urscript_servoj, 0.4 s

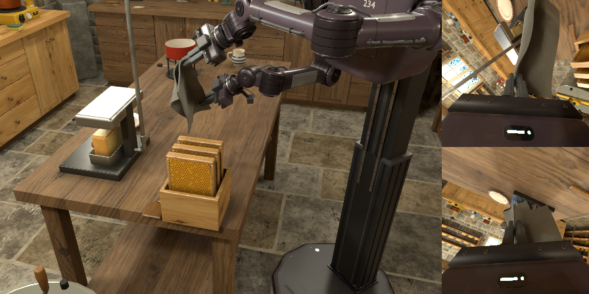R joints -23 4 -9 124 69 -40 -45, 398 -396 1062, 50 -64 -58, 48 76 -43, 5. L joints 92 -11 -90 80 -47 -34 -4, 494 -313 1254, 56 -58 -60, 10 76 -64, 5. Torso joints 927. Camera 1003 752 1681, -43 -73 -53, -86 51 0
servoj([-0.3928, 0.0664, -0.1509, 2.1647, 1.2123, -0.7008, -0.7790]) # right
rq_move(244) # right
servoj([1.6000, -0.2002, -1.5751, 1.3957, -0.8191, -0.5893, -0.0734]) # left
rq_move(244) # left
set_torso([0.927])

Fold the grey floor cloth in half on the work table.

servoj([-0.5708, 0.1523, -0.0968, 2.1820, 1.2057, -0.7162, -0.9122]) # right
rq_move(255) # right
servoj([1.4402, -0.1585, -1.6253, 1.4124, -0.6630, -0.5162, -0.0808]) # left
rq_move(249) # left
